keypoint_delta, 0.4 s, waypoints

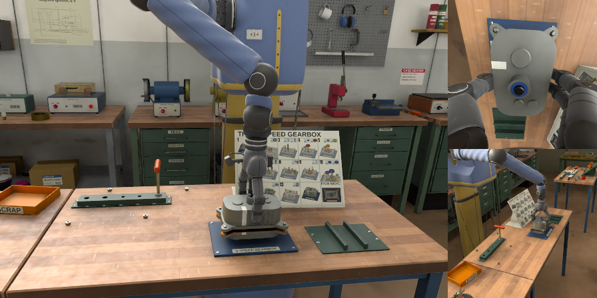R 92 452 870, -1 100 0, -13 0 99, 91, tips 0 -58 177, 15 55 178, -15 55 178. Base. Camera 552, 1 31 95, 100 -2 0

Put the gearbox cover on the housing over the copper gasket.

R500508500498501515502501485t500535495i500472497m500472497 B500500500
